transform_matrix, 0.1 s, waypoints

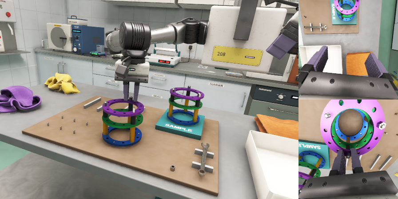R 560 -308 129, 0 -1 -100, 34 -94 0, 17. L 435 64 295, -7 -45 -89, -98 19 -1, 94. Camera 1055 -87 317, -89 -29 -34, -34 94 8
right matrix: 0.940 0.342 -0.002 0.560 0.342 -0.940 -0.006 -0.308 -0.004 0.005 -1.000 0.129; gripper: 0.017
left matrix: -0.173 -0.982 -0.071 0.435 -0.876 0.186 -0.445 0.064 0.451 -0.015 -0.893 0.295; gripper: 0.094

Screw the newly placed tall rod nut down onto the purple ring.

right matrix: 0.683 0.731 0.000 0.560 0.731 -0.683 -0.007 -0.309 -0.005 0.004 -1.000 0.130
